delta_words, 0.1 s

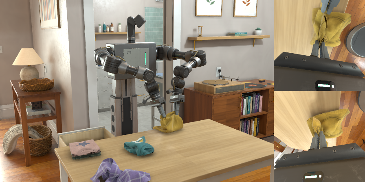R 163 541 1784, 37 92 -14, -44 31 84, 4. L 252 542 1833, -9 92 -38, -44 30 84, 7. Base. Camera 1445, 0 21 98, 100 1 0

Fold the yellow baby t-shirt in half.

R right 8 up 20 near 17 tipnear 2 tipright 1 close 4 L right 8 up 19 near 17 tipnear 2 tipright 1 close 2 B500500500
